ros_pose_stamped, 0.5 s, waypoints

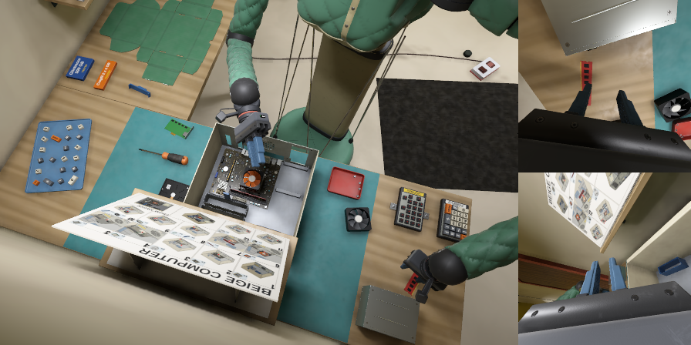R 631 79 326, 67 74 -11, 36 -44 -82, 18. L 566 618 95, 0 0 -100, -15 -99 0, 46. Base. Camera 901 297 1138, -28 -23 -93, -60 80 -1
right_pose: {position: {x: 0.6307, y: 0.0792, z: 0.3259}, orientation: {x: -0.742, y: 0.052, z: -0.414, w: 0.525}}
right_gripper: {position: 0.0178}
left_pose: {position: {x: 0.5664, y: 0.6175, z: 0.0953}, orientation: {x: 0.997, y: -0.075, z: 0.001, w: 0.001}}
left_gripper: {position: 0.0460}
base: {forward: 0.0000, left: 0.0000, turn_left: 0.000}

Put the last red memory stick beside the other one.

right_pose: {position: {x: 0.6307, y: 0.0792, z: 0.3259}, orientation: {x: -0.742, y: 0.051, z: -0.415, w: 0.524}}
left_pose: {position: {x: 0.5618, y: 0.6667, z: 0.0793}, orientation: {x: 1.000, y: -0.007, z: 0.001, w: 0.001}}
base: {forward: 0.0001, left: 0.0000, turn_left: 0.000}
